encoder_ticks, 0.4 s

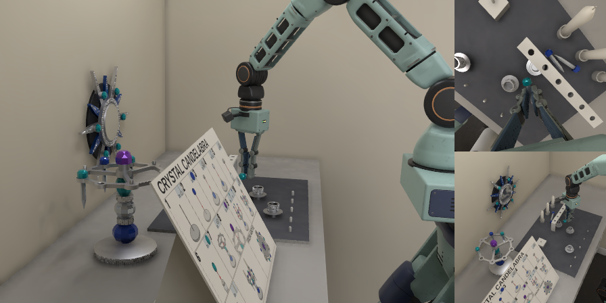R joints 14 40 -16 97 14 44 -99, 500 -229 874, 1 0 -100, 88 -47 1, 8. Torso joints 353. Base. Camera 338 1184 1268, 15 -96 -23, -99 -16 2
2213,2508,1871,3152,2212,2549,924,8,353,0,0,2048

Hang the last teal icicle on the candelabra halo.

2222,2510,1866,3152,2218,2549,932,0,354,0,0,2048
